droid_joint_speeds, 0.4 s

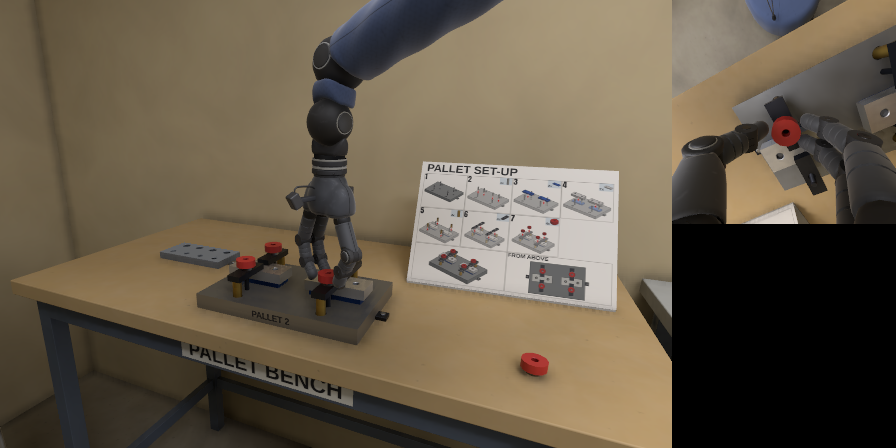R joints 94 74 -118 126 -70 -13 96, 505 -461 960, 0 0 -100, 73 69 0, 40, tips 0 -32 176, 15 30 178, -15 30 178. Torso joints 871. Base. Camera -187 -543 1239, 96 10 -26, 10 -99 1

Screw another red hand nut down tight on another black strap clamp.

[0.05, -0.01, -0.06, -0.01, 0.02, 0.03, -1.81, 0.74, 0.000, 0.000, 0.000, 0.000, 0.000, 0.000, 0.000, 0.000, 0.000, -0.002, 0.000, 0.000, 0.000]
